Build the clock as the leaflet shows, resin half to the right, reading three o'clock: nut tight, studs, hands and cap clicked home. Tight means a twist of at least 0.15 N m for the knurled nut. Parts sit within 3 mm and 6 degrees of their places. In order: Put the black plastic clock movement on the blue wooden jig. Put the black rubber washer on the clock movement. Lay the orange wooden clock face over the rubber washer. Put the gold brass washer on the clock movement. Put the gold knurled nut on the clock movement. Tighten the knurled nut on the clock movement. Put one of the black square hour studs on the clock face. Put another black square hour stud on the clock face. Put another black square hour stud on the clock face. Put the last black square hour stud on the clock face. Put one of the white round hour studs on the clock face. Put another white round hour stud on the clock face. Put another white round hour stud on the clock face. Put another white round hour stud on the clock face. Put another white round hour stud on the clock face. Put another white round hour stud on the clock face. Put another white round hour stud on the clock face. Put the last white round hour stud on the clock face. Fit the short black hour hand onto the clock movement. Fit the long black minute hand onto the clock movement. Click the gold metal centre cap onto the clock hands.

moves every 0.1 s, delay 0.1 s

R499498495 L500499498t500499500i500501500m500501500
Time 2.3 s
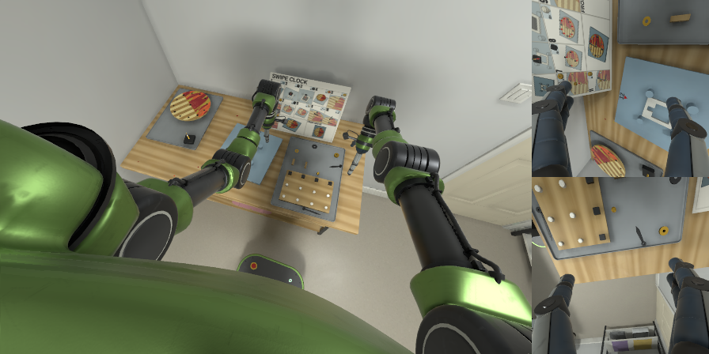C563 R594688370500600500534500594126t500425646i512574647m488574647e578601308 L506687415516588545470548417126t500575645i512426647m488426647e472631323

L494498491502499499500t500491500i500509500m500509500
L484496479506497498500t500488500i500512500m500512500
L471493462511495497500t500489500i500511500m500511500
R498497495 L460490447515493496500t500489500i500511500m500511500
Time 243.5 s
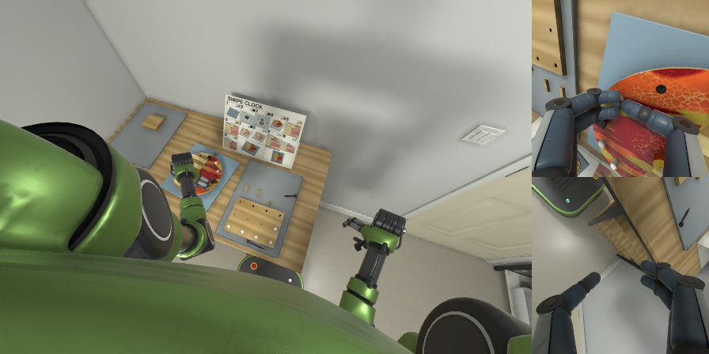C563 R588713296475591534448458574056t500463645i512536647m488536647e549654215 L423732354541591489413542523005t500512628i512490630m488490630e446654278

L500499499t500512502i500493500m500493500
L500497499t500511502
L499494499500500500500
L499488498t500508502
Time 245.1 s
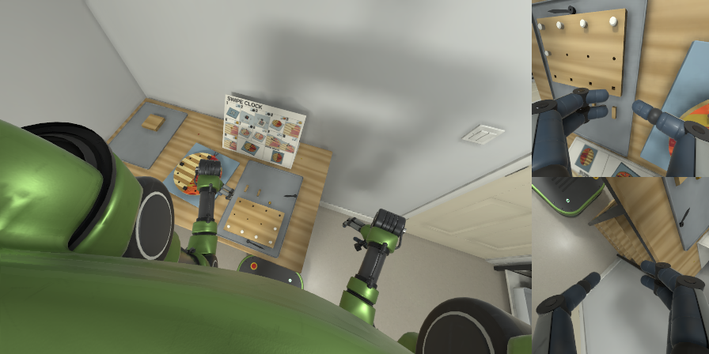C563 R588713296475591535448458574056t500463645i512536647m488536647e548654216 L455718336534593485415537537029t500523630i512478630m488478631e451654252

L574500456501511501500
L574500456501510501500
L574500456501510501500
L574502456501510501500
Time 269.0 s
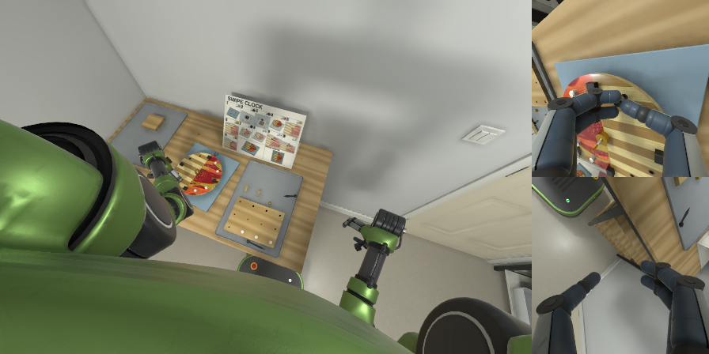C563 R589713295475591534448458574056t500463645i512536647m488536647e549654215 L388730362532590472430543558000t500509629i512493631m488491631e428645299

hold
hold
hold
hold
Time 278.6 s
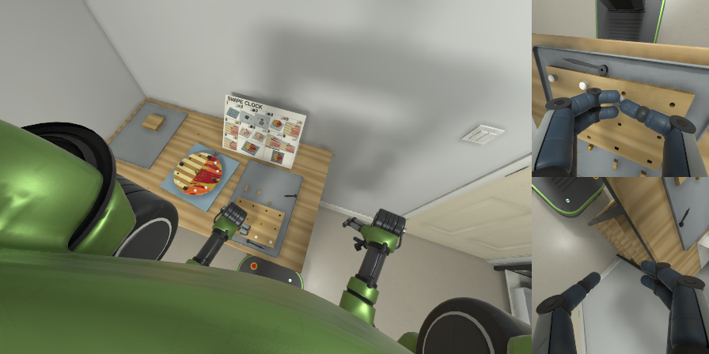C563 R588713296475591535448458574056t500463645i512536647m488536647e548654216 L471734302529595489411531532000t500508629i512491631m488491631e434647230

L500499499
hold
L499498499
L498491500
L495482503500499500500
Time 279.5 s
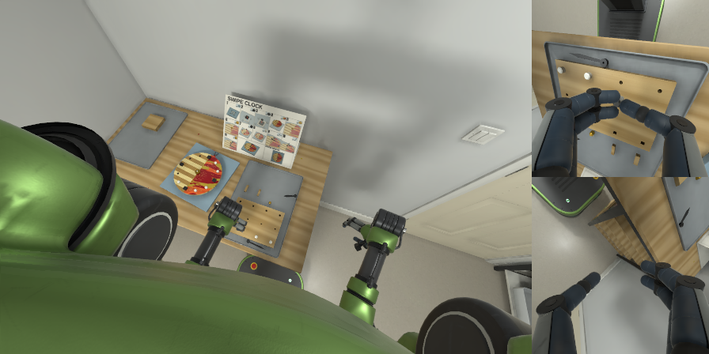C563 R588713296475591535448458574056t500463645i512536647m488536647e549654216 L467725306530595490410532530000t500508629i512491631m488491631e437646227

L446479561500493498500
L443488568500493498500
L442495572500493498500
L441498573499493498500
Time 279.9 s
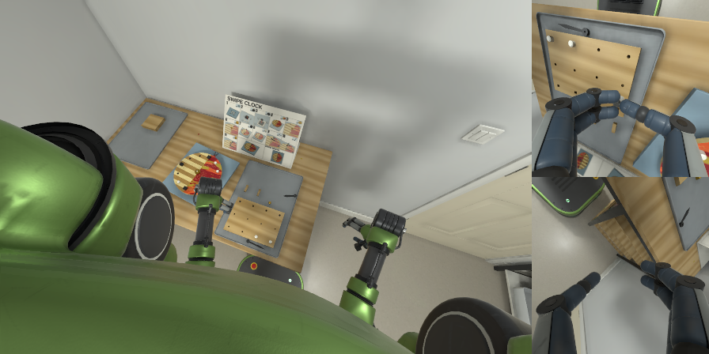C563 R588713296475590535448457574056t500463645i512536647m488536647e548654216 L451718324534594492409535523000t500508629i512491631m488491631e451651236

L440499571499493499500
L437499568500492499500
L432499562500492499500
L427499556500492498500
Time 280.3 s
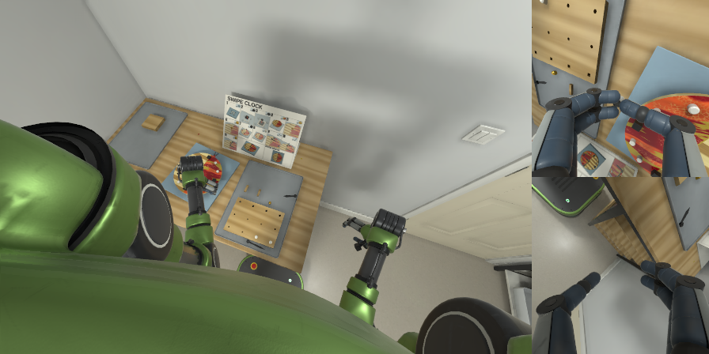C563 R588713296475591535448458574056t500463645i512536647m488536647e548654215 L433718345537593494409537516000t500508629i512491630m488491631e452655260

L423498549500493498500
L419498543500493498500
L417498539500493499500
L418500537500492499500
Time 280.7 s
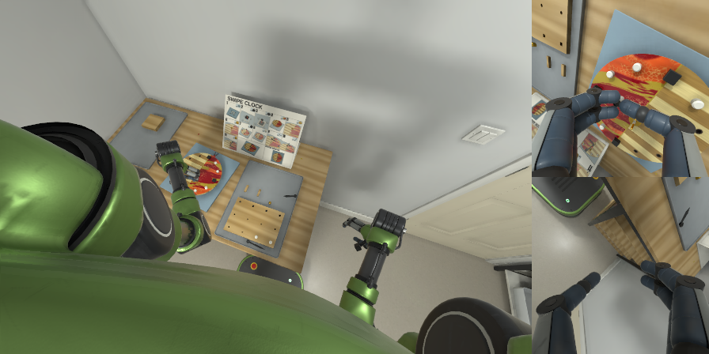C563 R588713295475591535448458574056t500463645i512536647m488536647e548654215 L410718361540591496409541508000t500508629i512491630m488491631e443653282

L427509535501493499500
L440518532501494499500
L459524523501495500500
L477524514
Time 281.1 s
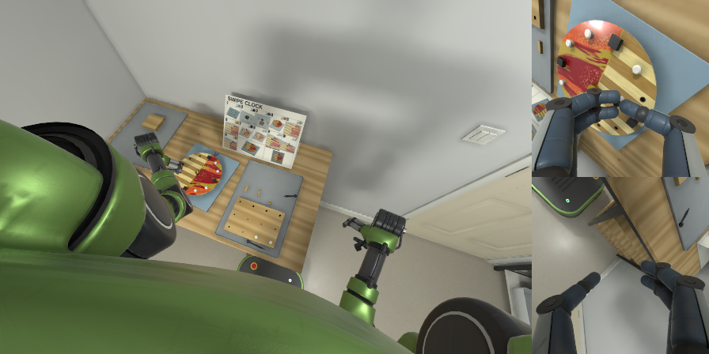C563 R589713295475591535448458574056t500463645i512536647m488536647e549654215 L388722372543590499410543502000t500508629i512491630m488491631e428645300

L490518506
hold
hold
L501500499500500500500
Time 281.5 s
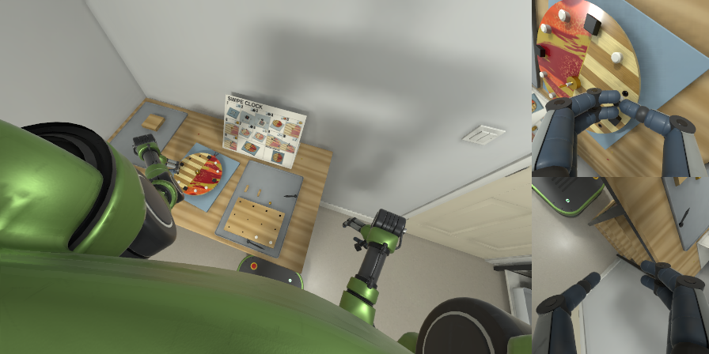C563 R589713295475591534448458574056t500463645i512536647m488536647e549654215 L384727375542591500409542500000t500508629i512491630m488491631e422639307

hold
hold
hold
hold
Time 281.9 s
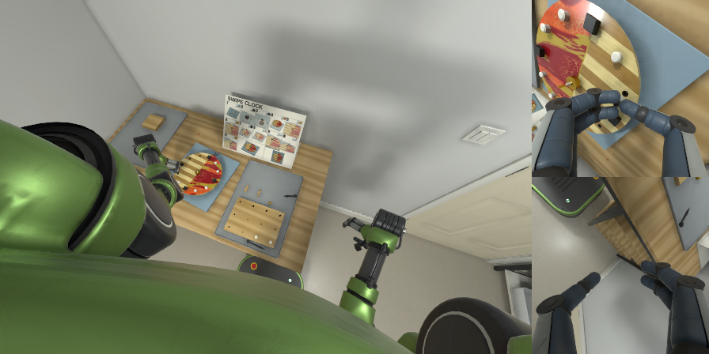C563 R589713295475591534448458574056t500463645i512536647m488536647e549654215 L384727375542591500409542500000t500508629i512491630m488491631e421638308

hold
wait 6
L500502498
L500506497
L500507497
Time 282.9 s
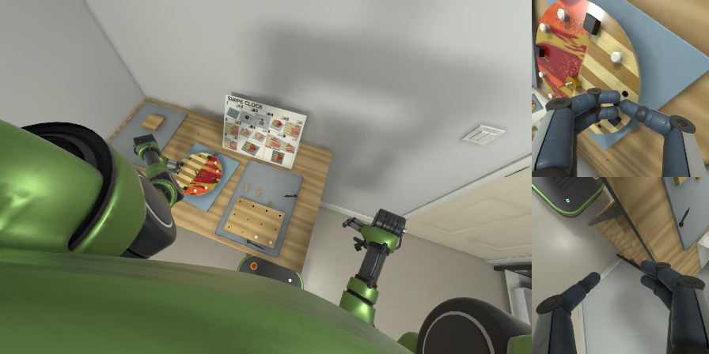C563 R589713295475591534448458574056t500463645i512536647m488536647e549654215 L384728375542591500409542500000t500508629i512491630m488491631e421638308

L500507498
L500506499
L501505499
hold
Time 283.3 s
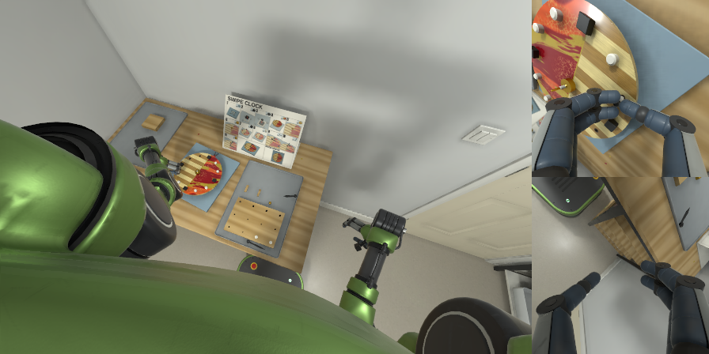C563 R589713295475591534448458574056t500463645i512536647m488536647e549654215 L384730375543590500410543500000t500508629i512491630m488491631e421638309

L501502499
hold
L500501499
hold
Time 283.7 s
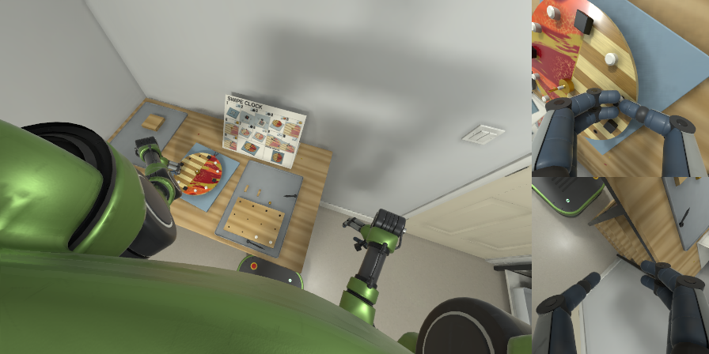C563 R588713295475591534448458574056t500463645i512536647m488536647e549654215 L384731375543591500409543500000t500507628i512491630m488491630e420637310

hold
hold
hold
L501501499
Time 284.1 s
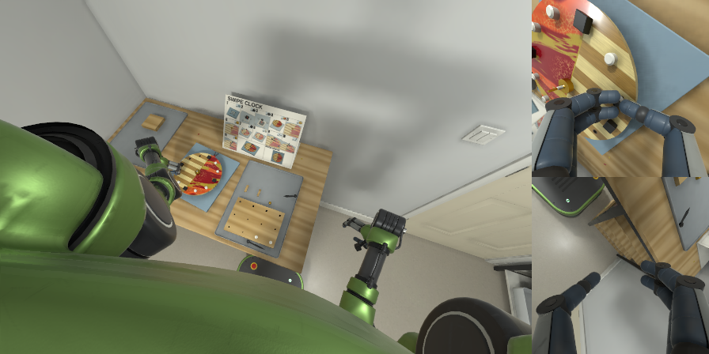C563 R589713295475591534448458574056t500463645i512536647m488536647e549654215 L384731375543591500409543500000t500507629i512491630m488491630e420637310

L500503499
L500505499
hold
L501503499
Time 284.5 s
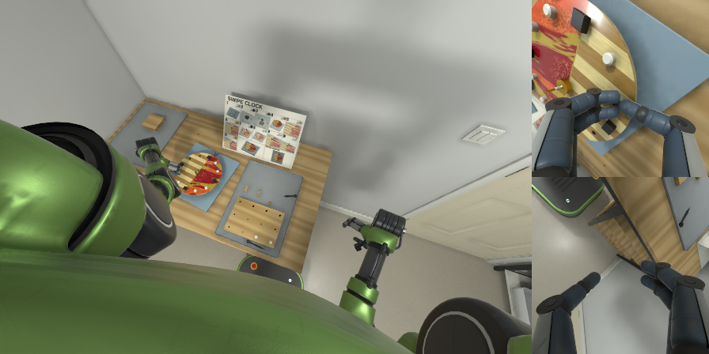C563 R588713295475591534448458574056t500463645i512536647m488536647e549654215 L384732375543590500410543500000t500508629i512491630m488491630e420636310

hold
L501500499
L501498499
L501496499
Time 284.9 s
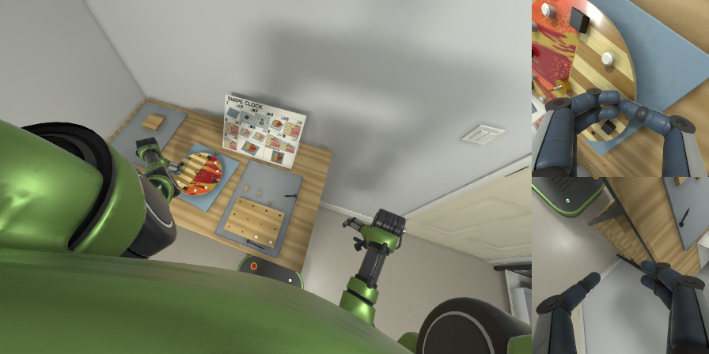C563 R588713296475591535448458574056t500463645i512536647m488536647e548654216 L383732375542591500409542500000t500508629i512491630m488491630e419636311

L501495499
hold
hold
L501497498
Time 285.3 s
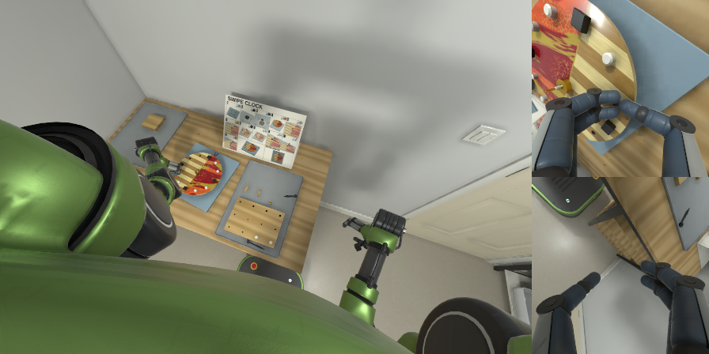C563 R589713295475591534448458574056t500463645i512536647m488536647e549654215 L384732375543591500409543500000t500508629i512492630m488492630e420637310

hold
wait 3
L501500499t500501500i500500499m500500499
L501501499t500506500i500494500m500495500
Lt500513501i500489500m500489500
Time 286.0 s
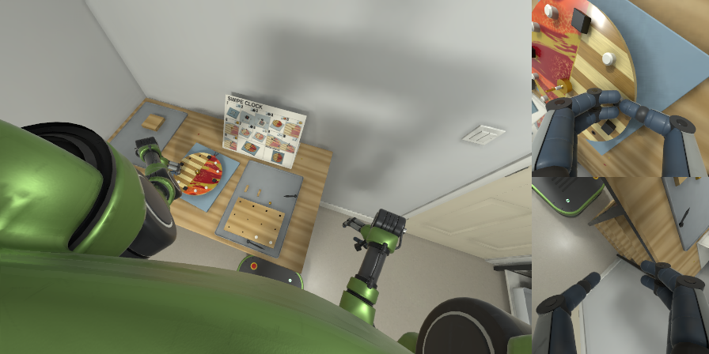C563 R589713295475591534448458574056t500463645i512536647m488536647e549654215 L384732375543591500409543500000t500508629i512492630m488492630e420637310

Lt500515501i500487500m500487500
Lt500515502i500486501m500486501
L501499498t500513503i500492501m500492501
L500497498t500511503i500497501m500497501
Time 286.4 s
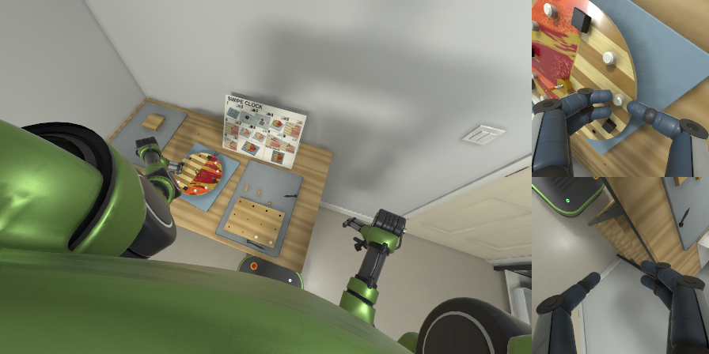C563 R589713295475591535448458574056t500463645i512536647m488536647e549654215 L384732375542591500409542500020t500518627i512480630m488480630e420637310

L500494498t500510503
L500488498500500500500t500509503i500501500m500501500
L500479498t500499501
L502469497t500495500
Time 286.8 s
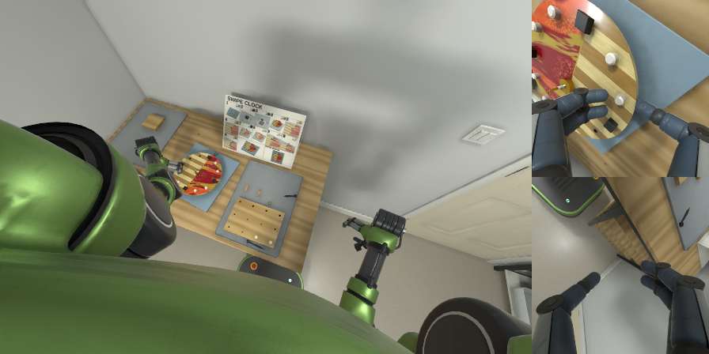C563 R589713295475591534448458574056t500463645i512536647m488536647e549654215 L384730375542591500409542500034t500529630i512477631m488477631e421637309

L507463494500498500500t500494499
L523468481500492501500
L541478467500485501500
L557489454500480501500
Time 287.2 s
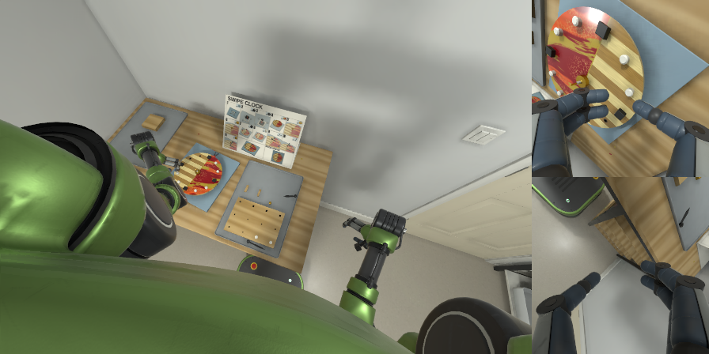C563 R589713295475591534448458574056t500463645i512536647m488536647e549654215 L385721374542591501409542498029t500524630i512478631m488478631e425642303

L566495447499477502500
L571498444499476502500
L572499443498475503500
L572499443498475503500
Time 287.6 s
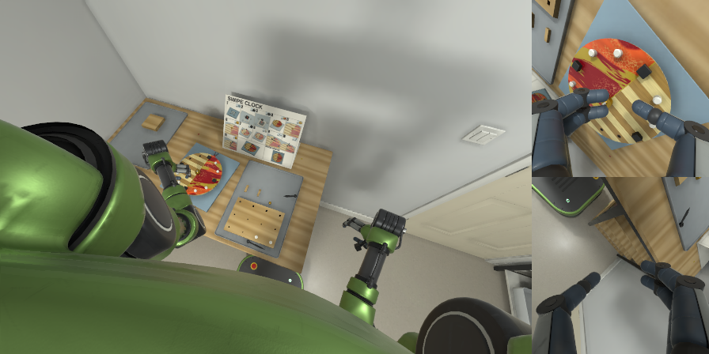C563 R589713295475591534448458574056t500463645i512536647m488536647e549654215 L403718360538592510411539478028t500523630i512478631m488478631e440652283

L572499443498475503500
L572500443498475503500
L571500443498475502500
L571500443499475501500
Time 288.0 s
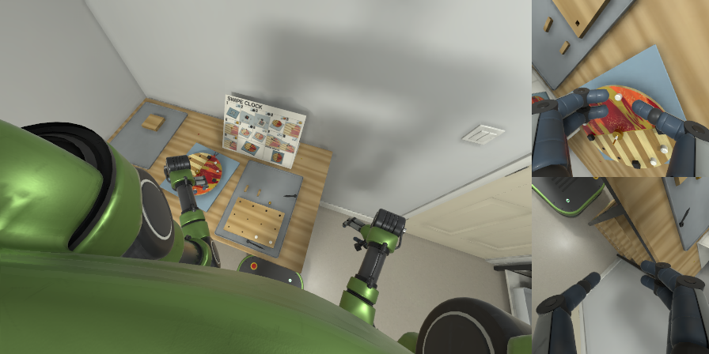C563 R588713296475591534448458574056t500463645i512536647m488536647e548654215 L425718343530594518418535454028t500523630i512478631m488478631e453655261

L571500443499475500500
L571500443500475499500
L571501443500475498500
L570501443501475498500
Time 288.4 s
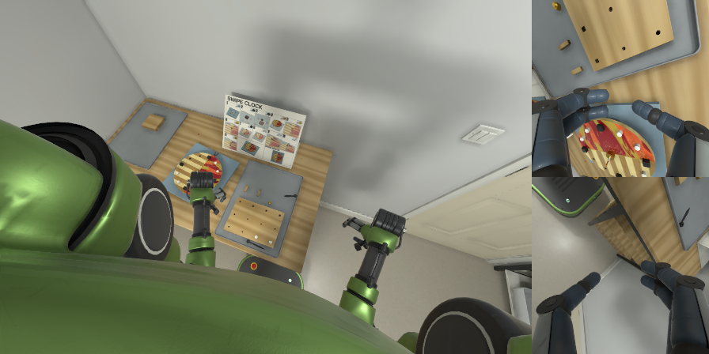C563 R588713296475591534448458574056t500463645i512536647m488536647e548654216 L447718327523594524433534434028t500523630i512478631m488478631e453652240

L570501443501476498500
L568502444500476498500
L565504446500477498500
L558512451498478499500
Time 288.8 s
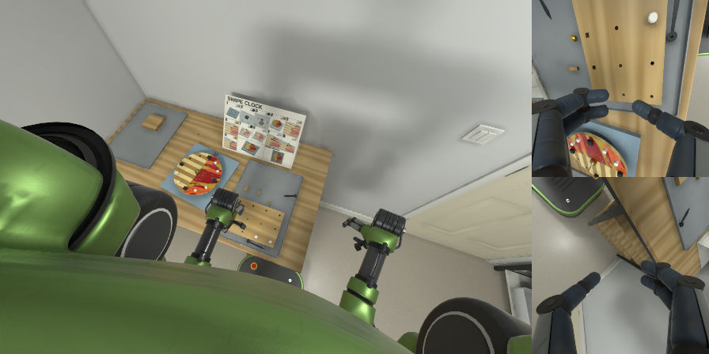C563 R588713296475591535448457574056t500463645i512536647m488536647e548654216 L469718311516594531452535420028t500523630i512478631m488478631e437647228

L549523457495480500500
L536529468494484500500
L523530480495489500500
L512522488
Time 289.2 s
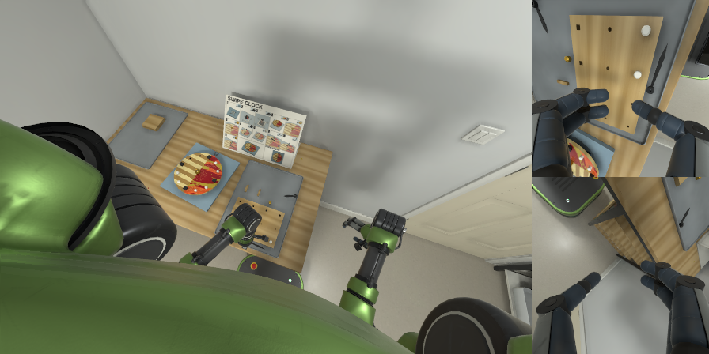C563 R589713296475591535448458574056t500463645i512536647m488536647e549654216 L485723298509594532471533410028t500523630i512478631m488478631e423647238

L506514494
L502506497
hold
hold
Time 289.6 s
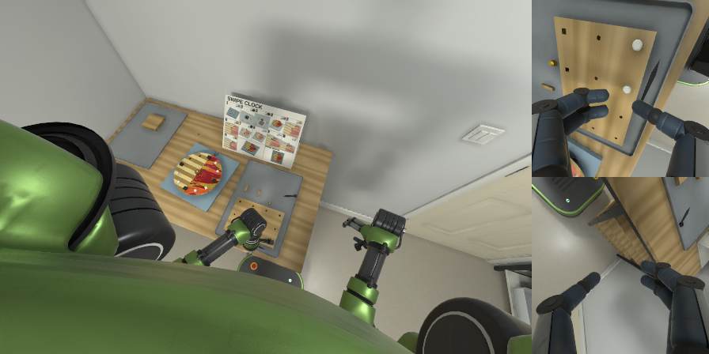C563 R588713296475591535448458574056t500463645i512536647m488536647e548654216 L488729295507595530475531408028t500523630i512478631m488478631e423648242

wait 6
L499500499
hold
hold
L499510500500496500500t500495500i500505500m500505500
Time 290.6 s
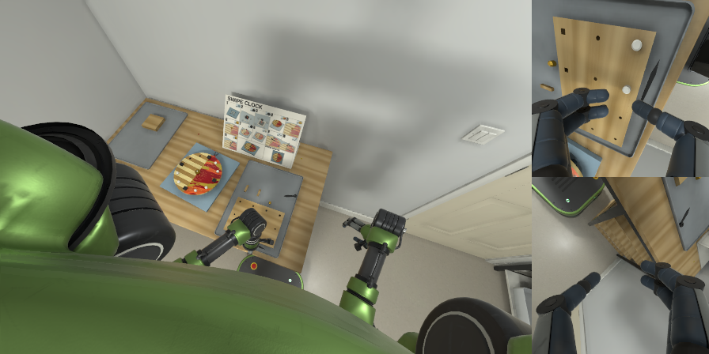C563 R588713296475591535448458574056t500463645i512536647m488536647e548654216 L488729295508595530475531408028t500523630i512478631m488478631e424648242

L499519500500492500500
L500526500500491500500t500495500i500505500m500505500
L500525499t500499500i500501500m500501500
L500521499t500496498i500503499m500503499
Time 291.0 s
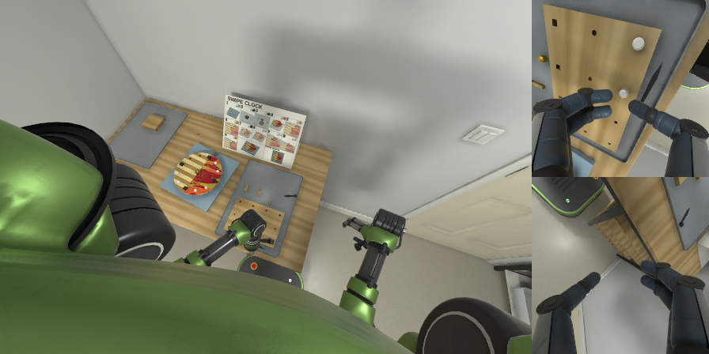C563 R588713296475591535448458574056t500463645i512536647m488536647e548654216 L488734295505595530482531407018t500518629i512483631m488483631e425648242

L499516499t500498500i500503500m500502500
L500511499500499499500t500496498i500504498m500504498
Lt500492496i500506497m500506497
Lt500500501i500500501m500501500
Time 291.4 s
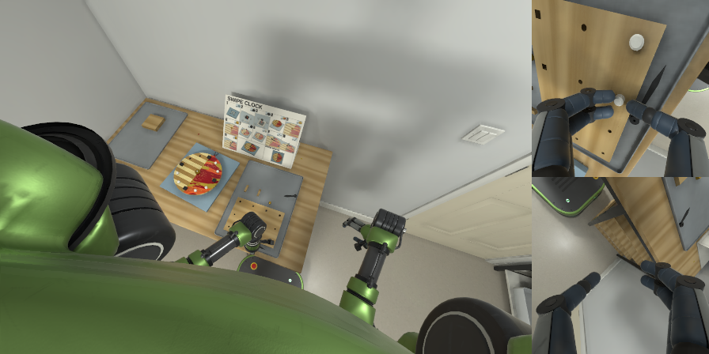C563 R588713296475591535448458574056t500463645i512536647m488536647e548654216 L487739295505595530484531406012t500515628i512486630m488485630e426649243

L500500500i500499501m500499501
hold
hold
Lt500498501i500504500m500504500
Lt500496501
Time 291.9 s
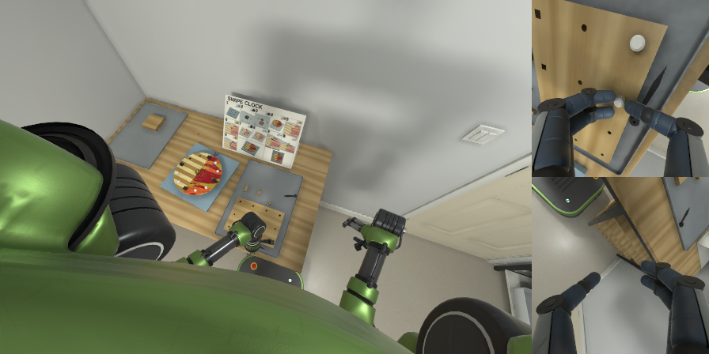C563 R588713296475591535448458574056t500463645i512536647m488536647e548654216 L488740295506595530484531406011t500514628i512486630m488486630e426649243

Li500505500m500504500
Lt500496500i500505500m500504500
L500500499t500496500i500505500m500504500
Lt500501500i500505500m500504500
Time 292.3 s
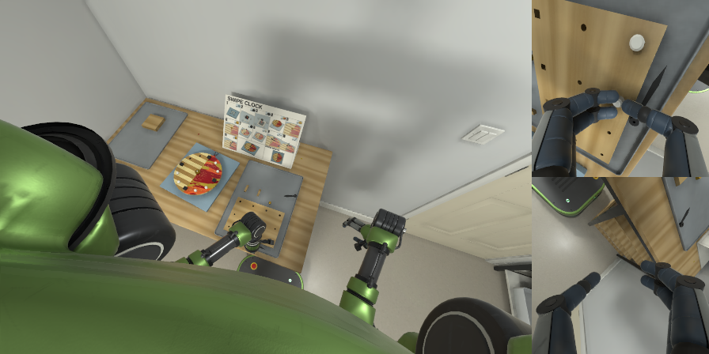C563 R588713296475591535448458574056t500463645i512536647m488536647e548654216 L488740295506595530484531406003t500510629i512490631m488490630e426649243

Lt500501500i500505500m500505500
Lt500498499i500502499m500501500
L499501499i500501498m500500499
L499502499t500496498i500501498m500500499
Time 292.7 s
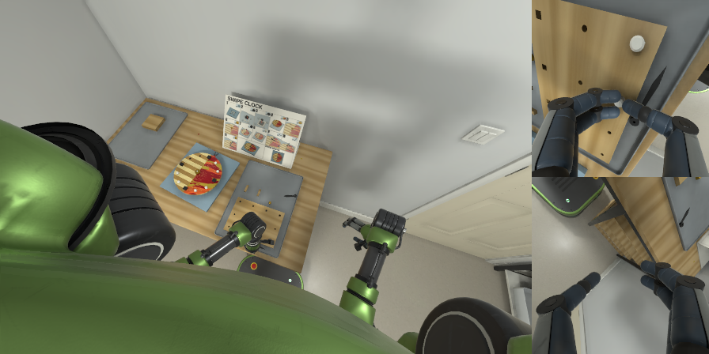C563 R588713296475591535448458574056t500463645i512536647m488536647e548654216 L488739295506595531484531406001t500511630i512492632m488493631e426649243

hold
hold
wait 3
L500499500
L500496500
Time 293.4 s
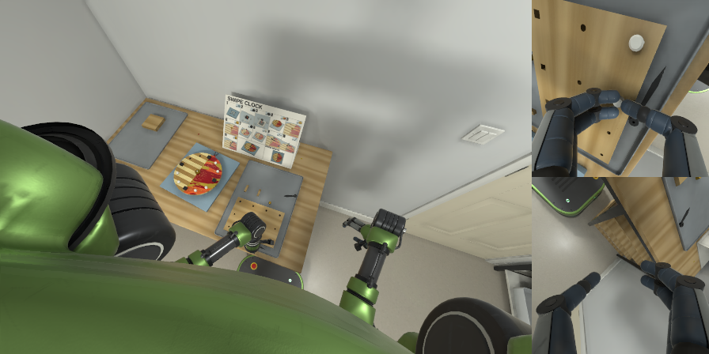C563 R588713296475591535448457574056t500463645i512536647m488536647e548654216 L488740295506595531484531406001t500509629i512491631m488492630e426649243

L500493500
L500489500
L499486499
L499485499
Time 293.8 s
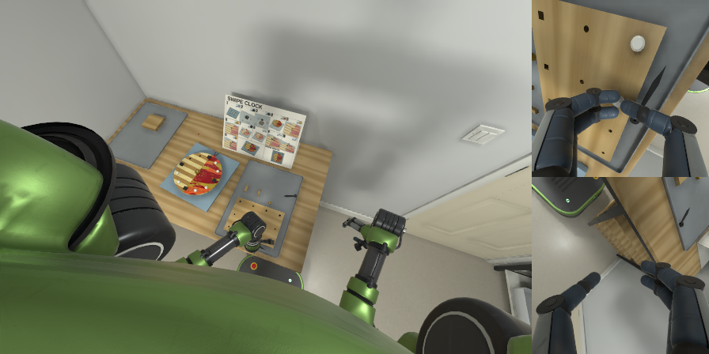C563 R588713296475591535448458574056t500463645i512536647m488536647e548654216 L488738295506595530484531406000t500509629i512491631m488491631e426649243

L499488499
hold
hold
hold
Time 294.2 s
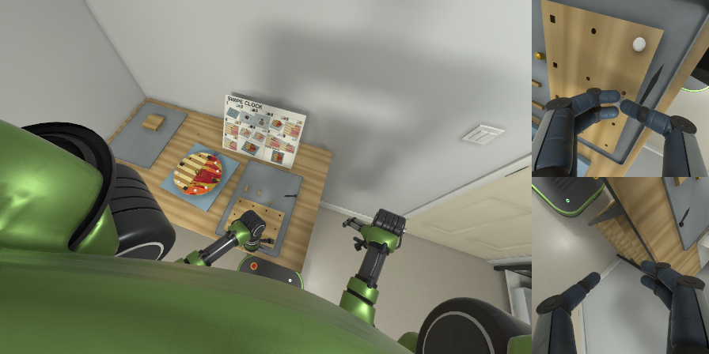C563 R588713296475591535448457574056t500463645i512536647m488536647e548654216 L488734295506595530484531406000t500508628i512491631m488491631e425648242

hold
L499491500
L497482503
L490471511501498500500
